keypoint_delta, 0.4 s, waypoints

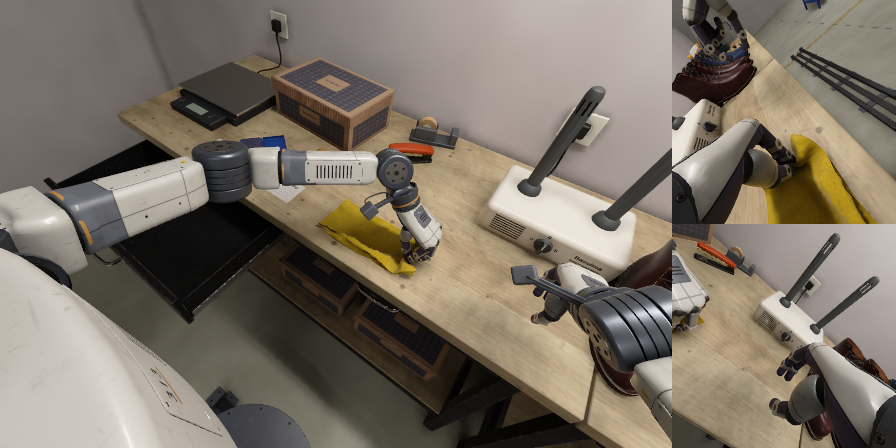R 361 477 227, 5 100 8, 55 -9 83, 34, tips 15 22 125, 24 71 125, 6 71 125, -10 40 66, -21 39 60. L 192 594 399, -2 100 1, -78 -2 63, 0, tips 13 -37 125, 23 -49 125, 6 -52 125, -10 -41 57, -22 -41 51. Base. Camera 1510, 2 77 64, 100 -3 0

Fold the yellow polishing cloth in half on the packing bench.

R501500501502501503497501496t501500500i500500500m500500500r500500499l500500500 L463454530513501491513499491t503483495i498506498m500506498r500499500l501501500 B500500500
